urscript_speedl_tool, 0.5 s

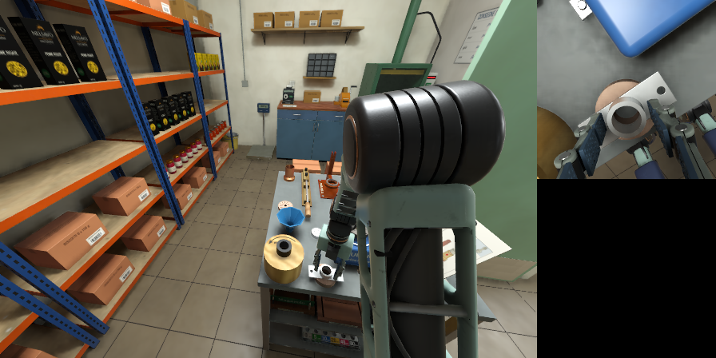R 207 618 357, 0 100 -1, 88 -1 -47, 55. Base. Head 12 33. Camera 1467, 0 55 84, 100 0 0

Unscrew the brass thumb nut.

speedl(in_tool([0.002, 0.001, -0.050, 0.00, 0.00, 0.16]), a=5)
rq_move(146)
set_base([0.000, 0.000, 0.000])
set_head([0.00, 0.00])
